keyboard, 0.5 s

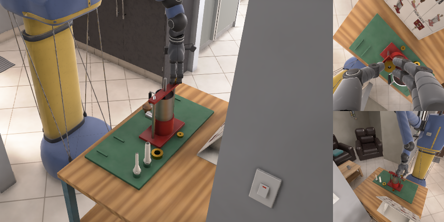R 77 893 1336, 1 100 -1, 11 -1 -99, 18, tips 0 -21 176, 15 20 177, -15 20 177. Base. Camera 2030, 3 63 78, 100 -5 0

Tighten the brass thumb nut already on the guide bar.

> d2 f1 s1 e50 x15 thumb 0 3 -1 index 0 -3 -1 middle 0 -3 -1
